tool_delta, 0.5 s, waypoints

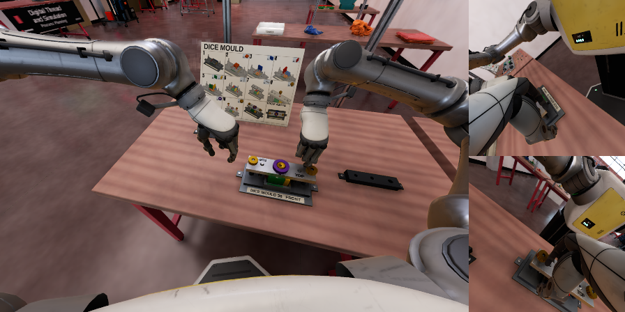R 218 368 305, 0 100 0, -19 0 -98, 25, tips 14 21 134, 17 76 135, 7 47 80, -11 44 71. L -37 320 271, 0 100 0, -93 0 38, 23, tips 14 -24 134, 16 -78 136, 7 -47 80, -11 -44 71. Base. Camera 472, 0 77 64, 100 0 0

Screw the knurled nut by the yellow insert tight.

R512492500500500500501t500500500i500503501m500500500r500500499 L500500500500500500499t500500500i500501500m500500500r500500500 B500500500
